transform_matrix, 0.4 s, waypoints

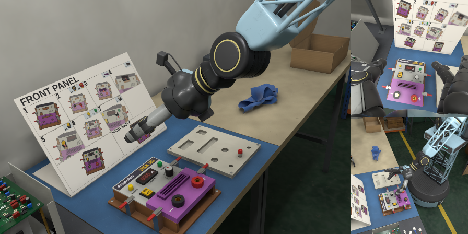R 822 164 237, 73 -23 -64, -31 -95 -1, 119, tips 0 -72 176, 30 124 157, 0 70 178, -30 124 157. Camera 592 814 621, 23 -85 -48, -97 -22 -7
matrix: 0.610 -0.308 0.730 0.822 -0.209 -0.951 -0.227 0.164 0.764 -0.014 -0.645 0.237; gripper: 0.119; thumb: 0.000 -0.072 0.176; index: 0.030 0.124 0.157; middle: 0.000 0.070 0.178; ring: -0.030 0.124 0.157

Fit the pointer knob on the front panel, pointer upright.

done
